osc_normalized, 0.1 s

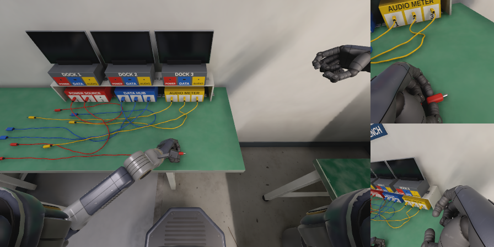R 480 -384 1142, -16 81 -56, 98 20 0, 11, tips 17 29 107, 18 66 108, 6 43 74, -10 40 66, -22 39 60. L 383 25 799, 0 -50 -87, -100 -2 1, 3, tips 17 -33 107, 18 -60 108, 7 -43 74, -10 -40 66, -22 -39 60. Base. Head 0 54. Camera 106 -1 1411, 59 0 -81, 0 -100 0

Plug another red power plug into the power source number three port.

[0.000, 0.000, 0.000, 0.000, 0.000, 0.000, 0.76, 0.000, 0.000, 0.000, 0.000, 0.000, 0.000, 0.000, 0.000, 0.000, 0.000, 0.000, 0.000, 0.000, 0.000, 0.000, 0.000, 0.000, 0.000, 0.000, 0.000, 0.000, 1.00, 0.000, 0.000, 0.000, -0.002, 0.019, 0.001, 0.000, 0.000, 0.000, 0.000, 0.000, 0.000, 0.000, 0.000, 0.000, 0.000, 0.000, 0.000, 0.000, 0.000]
